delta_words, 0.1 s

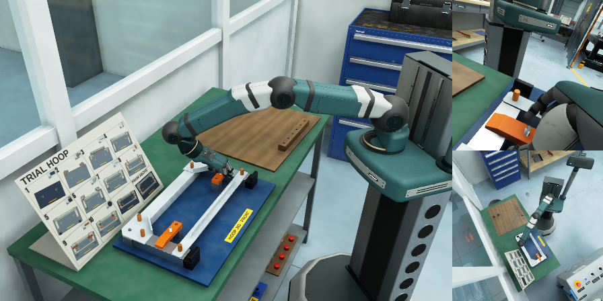R -12 865 1170, 20 91 36, 88 -1 -47, 28, tips 15 17 124, 15 77 125, 6 43 69. Base. Camera 1746, 0 55 83, 100 -1 0

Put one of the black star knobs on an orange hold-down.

R close 1t500501500i500499500m500500504 B500500500
